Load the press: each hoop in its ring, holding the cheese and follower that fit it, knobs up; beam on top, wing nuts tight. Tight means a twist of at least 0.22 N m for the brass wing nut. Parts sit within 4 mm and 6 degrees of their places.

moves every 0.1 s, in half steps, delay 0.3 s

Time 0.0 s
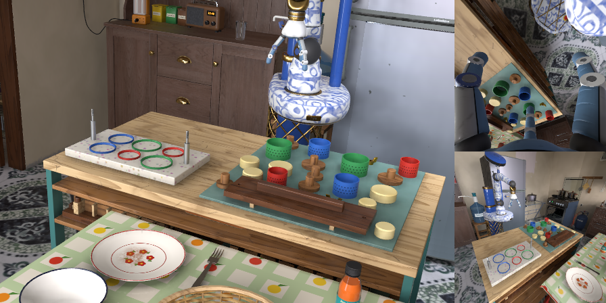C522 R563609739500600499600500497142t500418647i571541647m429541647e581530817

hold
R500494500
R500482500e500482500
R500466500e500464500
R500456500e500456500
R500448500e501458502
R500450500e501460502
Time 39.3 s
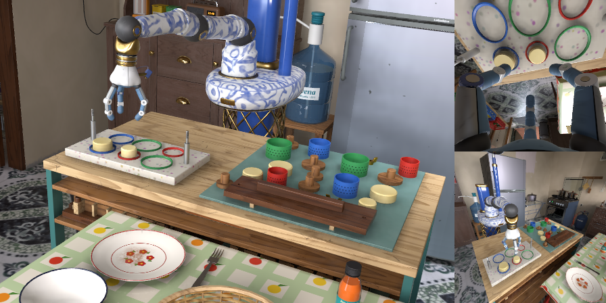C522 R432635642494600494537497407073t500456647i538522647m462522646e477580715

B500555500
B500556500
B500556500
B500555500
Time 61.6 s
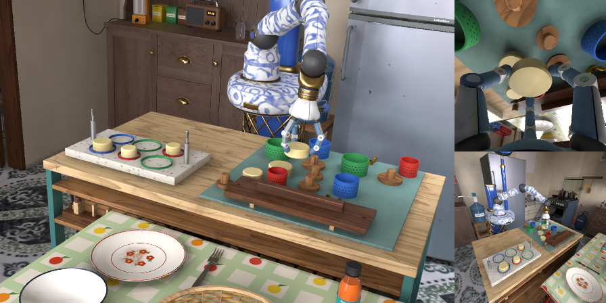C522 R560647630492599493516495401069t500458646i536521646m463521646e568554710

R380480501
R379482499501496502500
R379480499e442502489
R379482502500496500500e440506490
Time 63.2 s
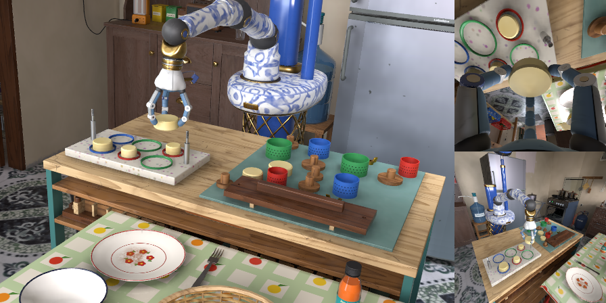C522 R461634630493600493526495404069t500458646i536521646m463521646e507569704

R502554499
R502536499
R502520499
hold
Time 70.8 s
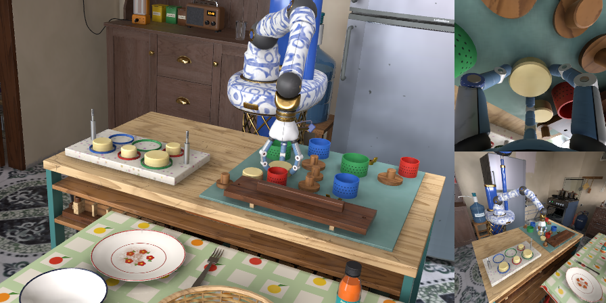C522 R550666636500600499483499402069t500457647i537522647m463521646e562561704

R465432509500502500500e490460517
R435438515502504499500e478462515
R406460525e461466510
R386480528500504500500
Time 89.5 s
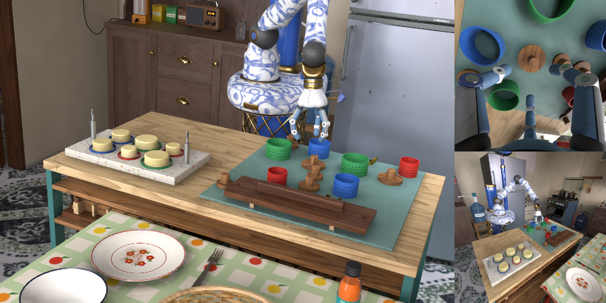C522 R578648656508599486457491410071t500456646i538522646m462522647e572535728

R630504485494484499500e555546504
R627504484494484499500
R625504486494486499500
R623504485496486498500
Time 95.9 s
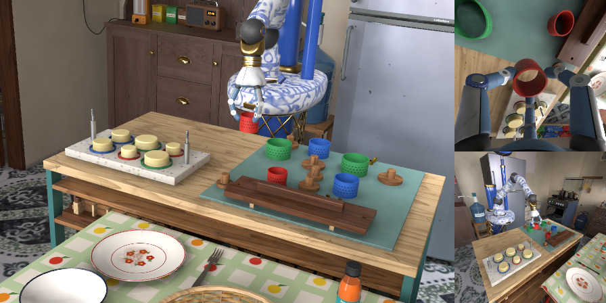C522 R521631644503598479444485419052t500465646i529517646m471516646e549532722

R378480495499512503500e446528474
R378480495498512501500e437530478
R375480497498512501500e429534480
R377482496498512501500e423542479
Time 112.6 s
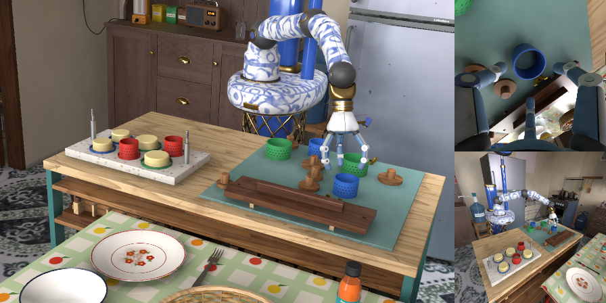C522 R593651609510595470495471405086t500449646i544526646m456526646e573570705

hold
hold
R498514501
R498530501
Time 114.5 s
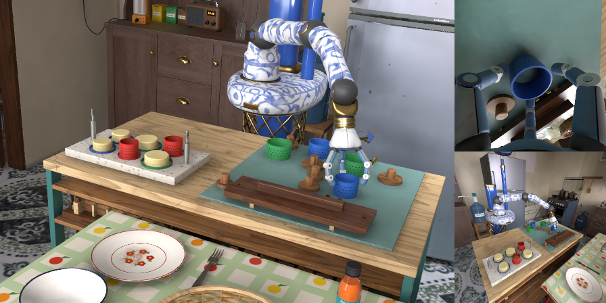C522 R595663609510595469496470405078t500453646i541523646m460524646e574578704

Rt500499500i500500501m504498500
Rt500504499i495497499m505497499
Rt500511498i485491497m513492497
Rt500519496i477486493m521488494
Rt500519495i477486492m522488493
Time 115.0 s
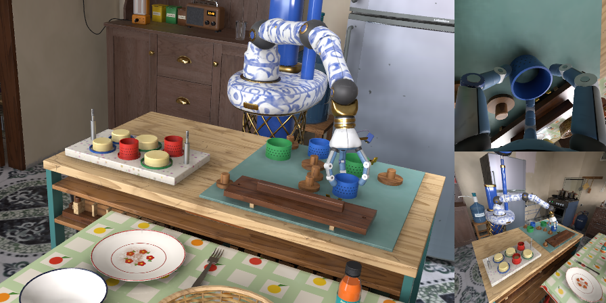C522 R595663608510595469496470405071t500456647i538522647m464521646e574578704

R500496500
R500478500i478487493
R498452501500502500500
R491426504500506500500
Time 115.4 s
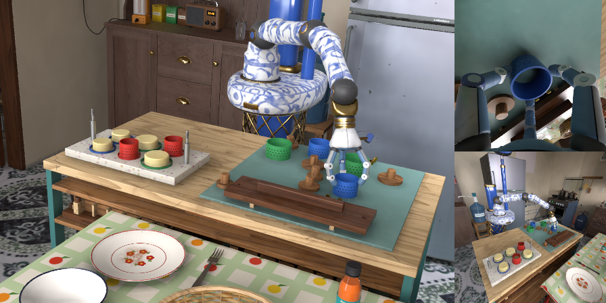C522 R595663609510595469496470405066t500459646i536521646m465520646e574578704

R477410506500510500500e502444518
R442418515503514501500e493432522
R409434523503516501500e478424522
R386456528503516501500e470428520
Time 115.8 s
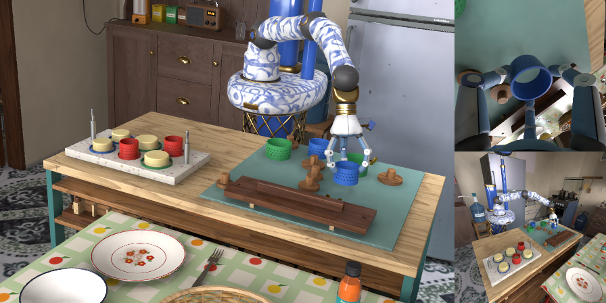C522 R594650609509595469493469405066t500459646i536521646m465520646e574571705

R378476529503516501500e465442516
R375484529503516501500
R373486530503518501500
R376484530503518501500
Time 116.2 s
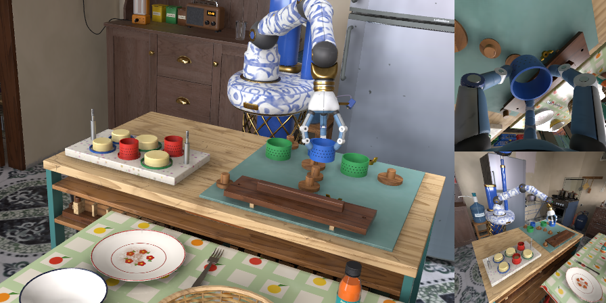C522 R573638614506595469482471406066t500459646i536521646m465520646e570555710

R376484530503516501500
R376484530503516501500
R376486530503516501500e457482505
R375486529501516502500e458488502
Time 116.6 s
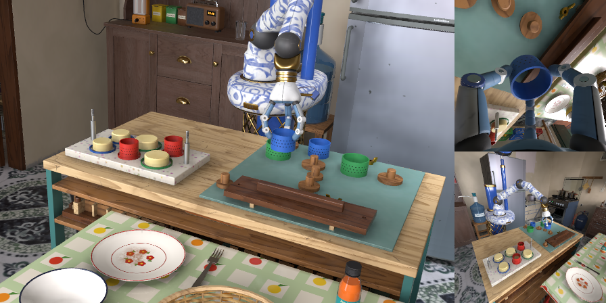C522 R545635620502595470470472409066t500459646i536521646m465520646e560545713

R376484528501516502500e452488501
R376486530501518502500e451492499
R376486530500518500500e448496499
R378484529500516500500e446502498
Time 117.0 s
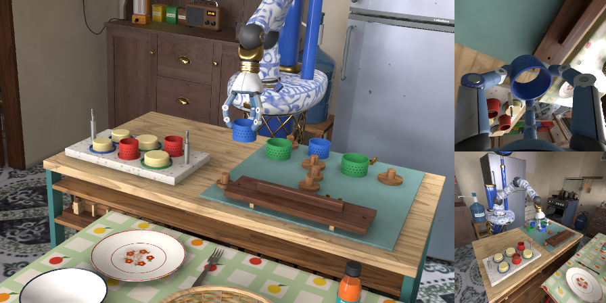C522 R517632627498596471459472413066t500459646i536521646m465520646e549540714

R375484529501516502500e445506496
R376486530501516502500e443508495
R378484529498516501500e442512496
R378486529498516501500
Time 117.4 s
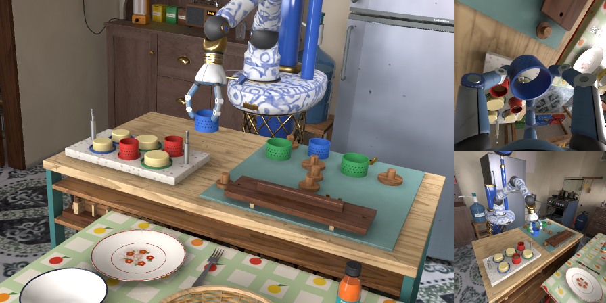C522 R489628633495596471448473419066t500459646i536521646m465520646e537539714

R376486530498518501500
R375484529499518503500
R375484529499516503500
R376486530498516501500
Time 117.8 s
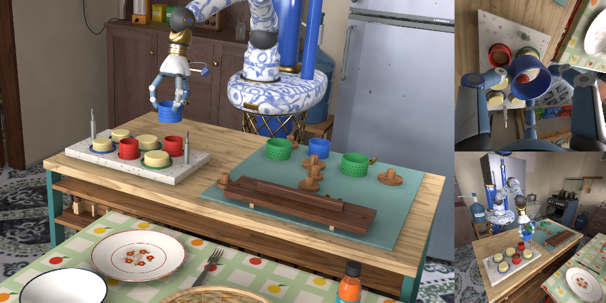C522 R462625640491596472438472426066t500459646i536521646m465520646e524542713

R376488530498516501500
R378502529498516501500
R387522525497516502500
R417560517497516502500
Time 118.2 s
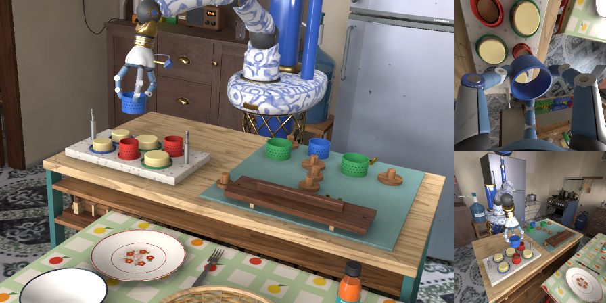C522 R434622646487595473430472435066t500459646i536521646m465520646e507550713

R455590509497514502500
R484594501497512502500e498538482
R499582498497510502500
R503560498498506501500
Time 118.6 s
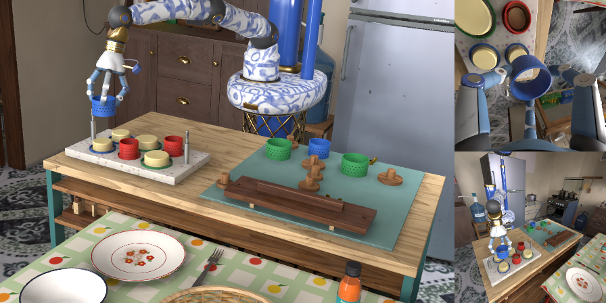C522 R412631651483595474422471444066t500459646i536521646m465520646e489565716

R502542499498504501500
R500522500
R502508499
R502502499
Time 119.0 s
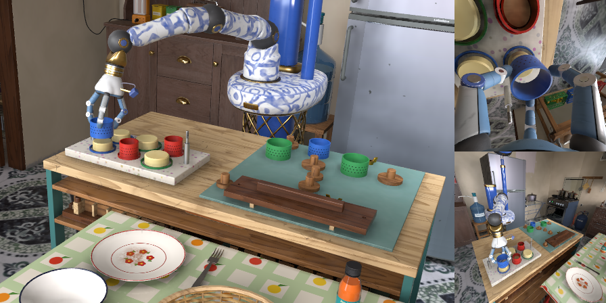C522 R411647651481595474419470450066t500459646i536521646m465520646e488572713

hold
hold
hold
hold
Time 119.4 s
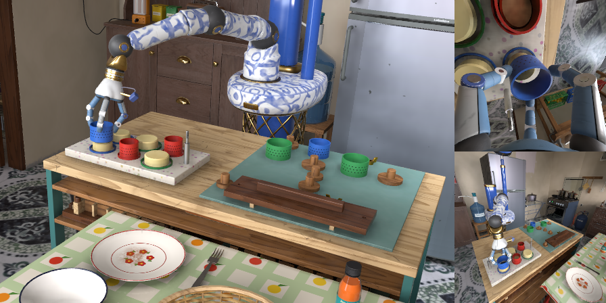C522 R411649651481594474419469450066t500459646i536521646m465520646e489573713

R501512504502500499500
R502528506503500498500
R499536503503500498500
R500534500502500496500
R501530502502500496500
R498524501
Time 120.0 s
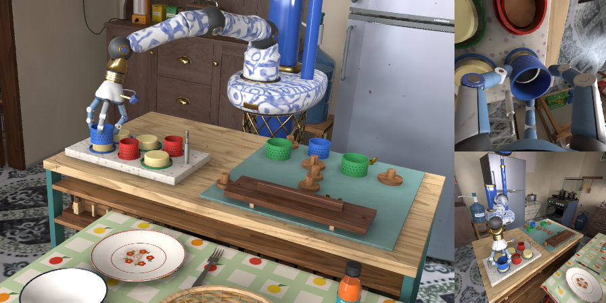C522 R411652652481595475419471450066t500459646i536521646m465520646e488575713

R498520501502500499500t500517496i478485493m522489493
R499518498
R500516500
hold
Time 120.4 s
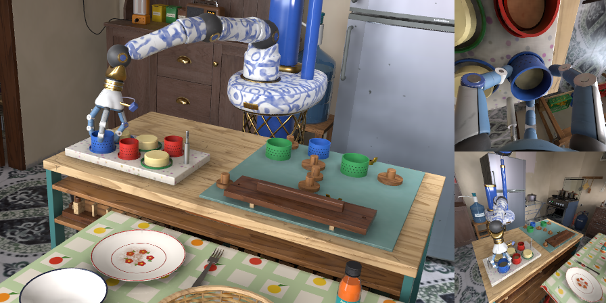C522 R412658652483596476418473449066t500460646i537522646m466521646e486580713

hold
R500508500t500508499i488493498m510493498
R501500502t500501500i499500500m500500501
R501500502t500499500i501500500m499500500
Rt500499500i501500500m499501500
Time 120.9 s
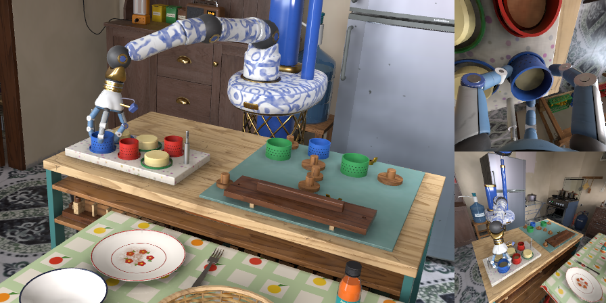C522 R411658652483596476418473449066t500459646i537521646m466521645e486580713

R500500500t500498500i501500500m499501500
R500496500t500497500i502501500m498501500
R500478500t500492500i505503500m493504500
R503456501t500494500i505504500m493503500
R518436502i503502500
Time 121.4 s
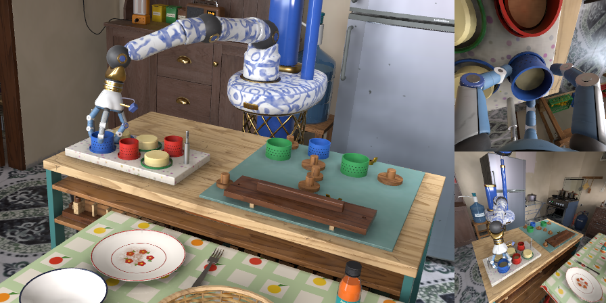C522 R412658652484596477418474449071t500457646i539522646m464522646e486580713

R537428504503498501500
R572442510504494499500t500499500
R601466514506492498500i499500500e591410485
R619488516508492497500e599422489
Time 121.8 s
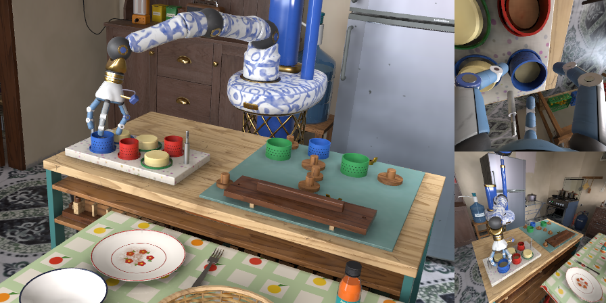C522 R413650652484596476418474449083t500451646i544525646m458525646e488573713

R622502517508494497500e592434496
R622508519508492497500e586444502
R623508518508492497500
R623508518508492497500
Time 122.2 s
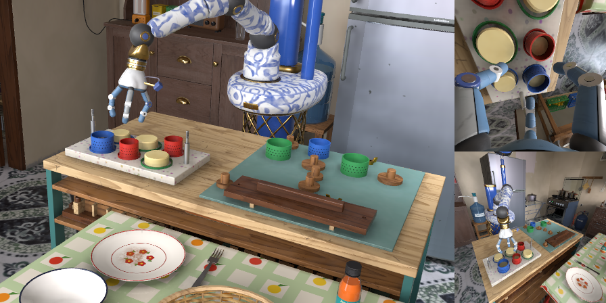C522 R433641655485597479421475444084t500450646i544525646m457525646e506554711

R622508517508492497500
R622508517509492496500
R622508517508492494500
R620508518507492496500
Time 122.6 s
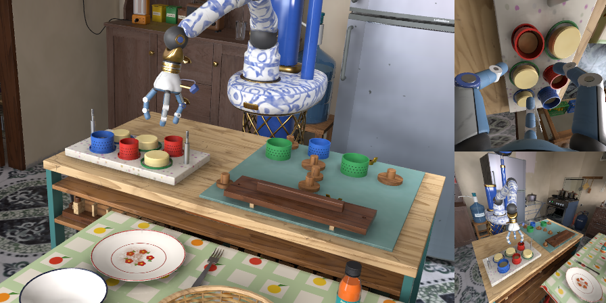C522 R460643659487598482424479439084t500450646i543525646m457525646e525542713

R620508518508492497500e571480522
R622508517508492497500e571486522
R621508515507494496500e564486524
R619506516507494496500e561488526
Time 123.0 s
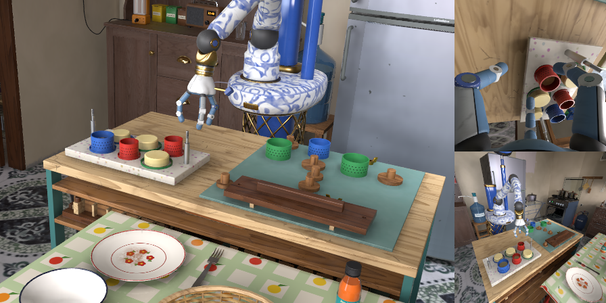C522 R487645663490599486427484433084t500450646i543525646m457525646e539535718

R620508518507492496500
R620508518505492497500
R619508516505492497500
R620508518507492496500
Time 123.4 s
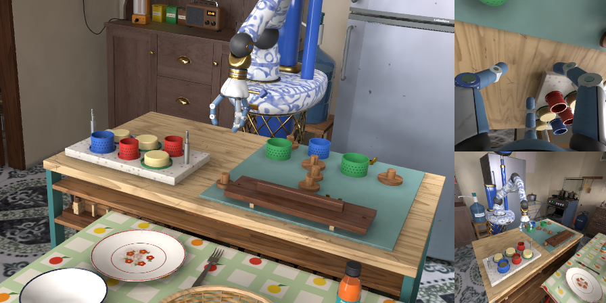C522 R514646667493599490431488429084t500450646i543525646m457525646e554531723

R620508518507492496500
R619508516507492496500e554508526
R619508516505492497500
R614506515505492497500
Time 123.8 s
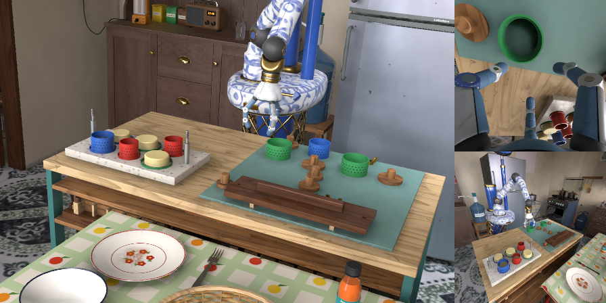C522 R541648671496600494435493424084t500450646i543525646m457525646e566530730

R604508515505492497500
R590510512504494495500
R572512510502496496500
R549516508
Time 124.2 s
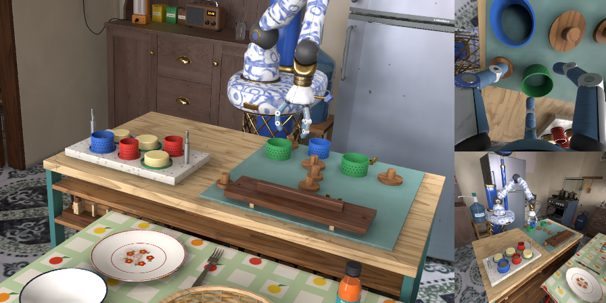C522 R567650675498600498440497420084t500450646i543525646m457525646e577532736

R529518504502498499500
R516512502
R506504501
R503500501499500498500
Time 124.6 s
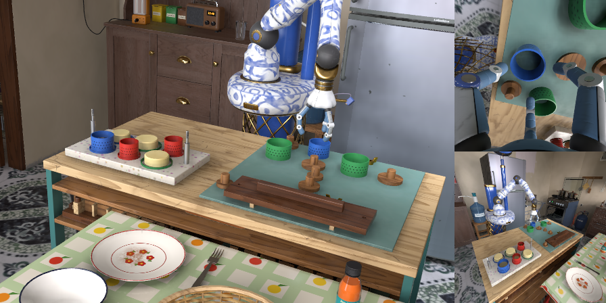C522 R583653678499600500442500418084t500450646i543525646m457525646e584536738

hold
hold
hold
R498518501
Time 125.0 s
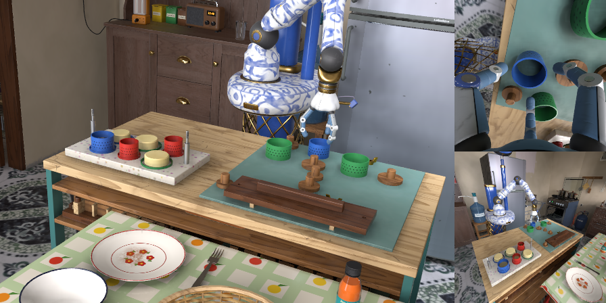C522 R586655678500600500443500418084t500450646i543525646m457525646e585537737

R497536502
R498536501
R498528501
R498516501
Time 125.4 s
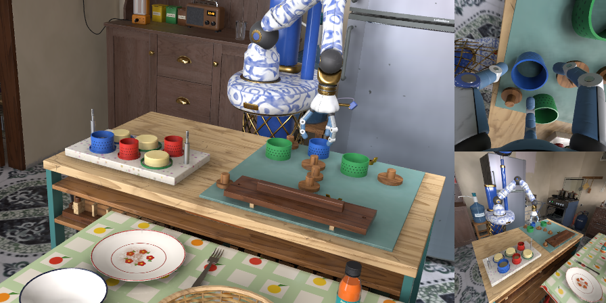C522 R586658678500600500443500418084t500450646i543525646m457525646e585537736

hold
hold
hold
Rt500505500i496497500m504497500
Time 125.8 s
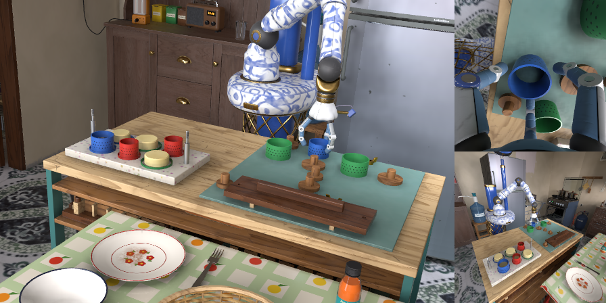C522 R586663678500600500443500418084t500450646i543525646m457525646e586540733

hold
Rt500505500i496497500
Rt500505500i496497500m504498500
Rt500505500i496498500m504498500
Rt500505500i496498500
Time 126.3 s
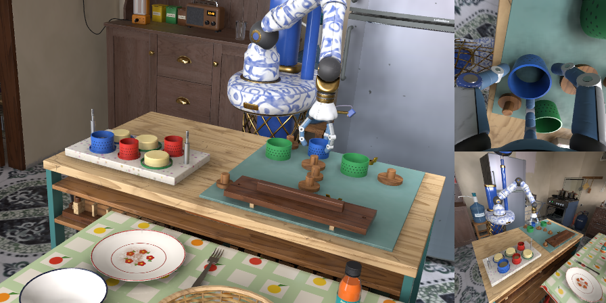C522 R585663678500600500443500418077t500454646i540523646m460523646e585540733

Rt500505500i496498500m504498500
Rt500499500i500500501
Rt500503500i496497500m504498500
Rt500510498i487492497m512493498
Rt500518495i478487493m520488494
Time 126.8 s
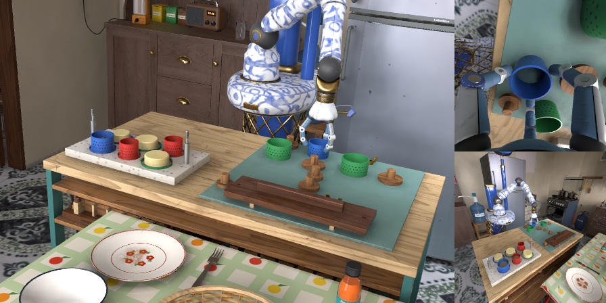C522 R585663678500600500443500418069t500458647i537522647m464521646e585540733

Rt500519495i476487492m522487493
R500488500e506496508
R498468501i478487493
R487448502
R466434499
R436438498
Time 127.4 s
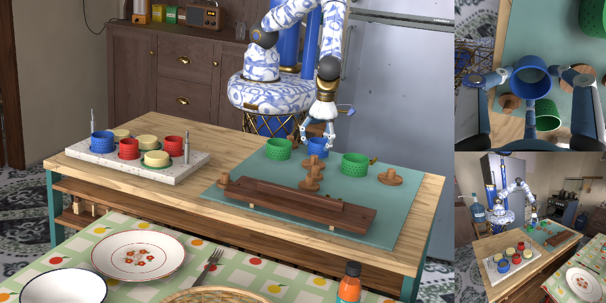C522 R585661678500600500443500418065t500461646i535521646m465521646e586540734

R405458499
R385478498500498500500
R380492497e452488479
R380498497
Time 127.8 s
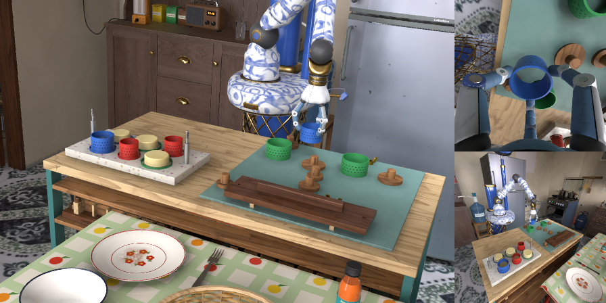C522 R575648678500600500443500418065t500461646i535521646m465521646e580532738

R380498497
R377498496
R378498498
R380498497501498502500
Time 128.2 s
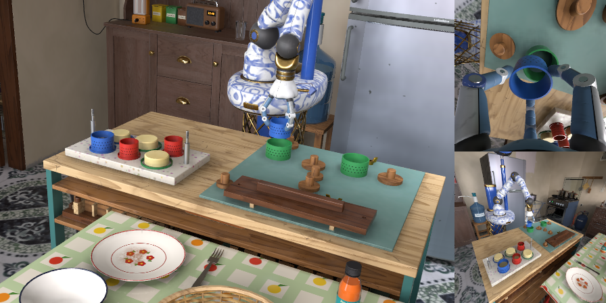C522 R548646677501600500444500417065t500461646i535521646m465521646e568528734

R378498498
R378498498e446514469
R378498498e444518468
R380498497e440522468
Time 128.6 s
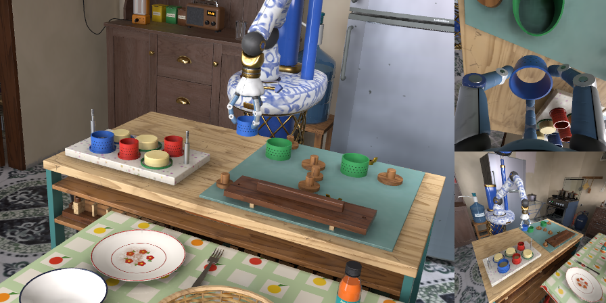C522 R521646676500600500444500417065t500461646i535521646m465521646e555528728

R377498496e435524471
R380498497498500501500e432528474
R380498497e430532475
R378498498e427536477
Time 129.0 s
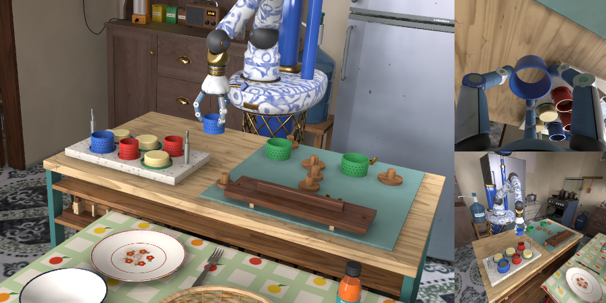C522 R494646676500600501444501417065t500461646i535521646m465521646e541532720

R378498498498498501500e424540481
R377498496
R377498496
R382500497
